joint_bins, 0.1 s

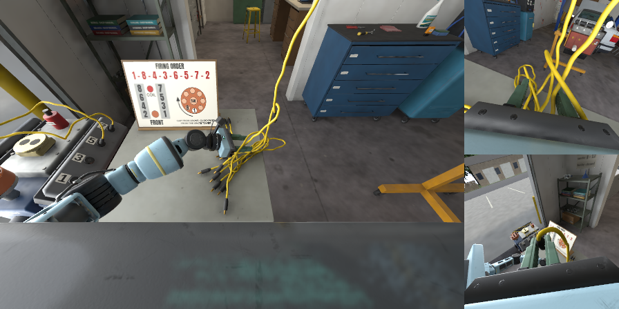R joints 149 34 -67 60 124 -80 -6, 431 -151 1654, 47 81 -35, 86 -50 -1, 14. L joints 61 22 -65 81 100 -31 -53, 536 -59 951, 25 -91 -34, -96 -26 -1, 50. Torso joints 497. Base. Head 0 52. Camera 115 -1 1414, 62 0 -79, 0 -100 0

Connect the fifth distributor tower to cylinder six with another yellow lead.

128 129 128 128 128 128 128 0 127 132 129 133 128 128 129 116 128 128 128 128 128 128
